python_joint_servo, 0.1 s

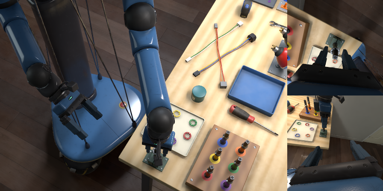R joints 13 -37 126 35 -38 111, 388 -207 189, 83 17 -53, 41 -83 38, 94. L joints -31 40 41 0 -81 156, 571 -80 103, 0 -1 -100, -82 -57 0, 46. Torso joints 801. Base. Camera 841 -394 1179, -37 34 -87, 67 74 1
right.servo_j([0.231, -0.652, 2.195, 0.605, -0.669, 1.938])
right.gripper.move(0.094)
left.servo_j([-0.539, 0.705, 0.710, 0.006, -1.407, 2.715])
left.gripper.move(0.046)
torso.move(0.801)
base.move(0.000, 0.000, 0.000)

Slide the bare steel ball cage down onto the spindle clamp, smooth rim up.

left.servo_j([-0.539, 0.673, 0.811, 0.007, -1.468, 2.715])
